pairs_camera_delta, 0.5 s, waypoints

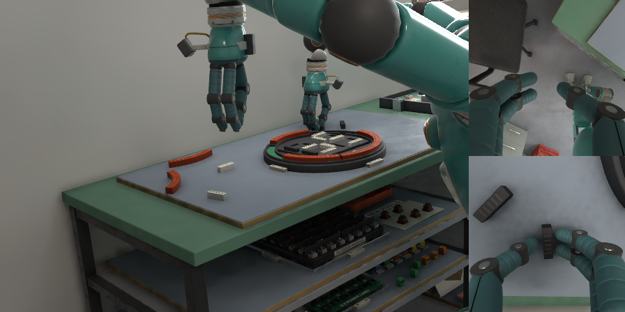R 235 -92 1814, 4 97 22, -65 20 -73, 21, tips 0 -20 146, 12 19 147, -12 19 147. L -1 -59 1025, 7 97 23, 35 -24 91, 24, tips 0 21 145, 12 -20 146, -12 -20 146. Base. Camera 463, -9 -96 -27

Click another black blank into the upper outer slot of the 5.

R: position x=+0 y=+0 z=+0 grip=-21 thumb thumb_x=+0 thumb_y=+8 thumb_z=+0 index index_x=+0 index_y=-9 index_z=+0 middle middle_x=+0 middle_y=-9 middle_z=+0 | L: position x=+0 y=+0 z=+0 grip=-1 thumb thumb_x=+0 thumb_y=+0 thumb_z=+0 index index_x=+0 index_y=+0 index_z=+0 middle middle_x=+0 middle_y=+0 middle_z=+0 | base forward=+0 left=+0 turn_left=+0.0
